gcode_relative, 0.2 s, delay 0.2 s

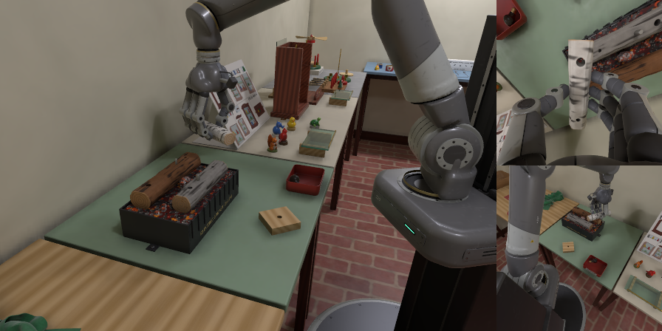R 531 -315 201, -1 -1 -100, 87 50 -1, 33, tips 0 -29 176, 30 27 178, 0 27 178, -30 28 178. Base. Camera 618 625 528, -18 -89 -43, -98 19 2

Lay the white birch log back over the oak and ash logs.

G91 G1 X25.9 Y35.3 Z-3.2 A0.0 B0.0 C-1.0 S17.8
